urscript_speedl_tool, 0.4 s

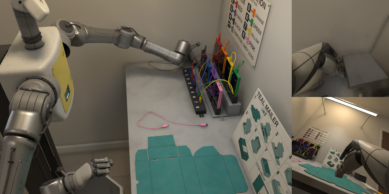R -177 926 663, 81 44 38, 47 -88 2, 9, tips 17 33 122, 18 68 124, 7 47 81, -11 44 71. L 267 1003 1521, 50 86 8, 21 -3 -98, 5, tips 18 -37 121, 18 -67 124, 7 -49 68, -11 -47 60. Base. Camera 1025, -3 65 76, 100 4 0

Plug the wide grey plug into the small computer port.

speedl(in_tool([0.000, 0.000, 0.000, 0.00, 0.00, 0.00]), a=5) # right
rq_move(233) # right
set_thumb([0.000, 0.000, 0.000]) # right
set_index([0.000, 0.000, 0.000]) # right
set_middle([0.000, 0.000, 0.000]) # right
set_ring([0.000, 0.000, 0.000]) # right
speedl(in_tool([-0.080, 0.023, -0.106, 0.06, -0.41, -0.07]), a=5) # left
rq_move(243) # left
set_thumb([-0.001, 0.006, 0.002]) # left
set_index([0.000, 0.000, 0.000]) # left
set_middle([0.000, 0.002, 0.010]) # left
set_ring([0.000, 0.004, 0.009]) # left
set_base([0.000, 0.000, 0.000])
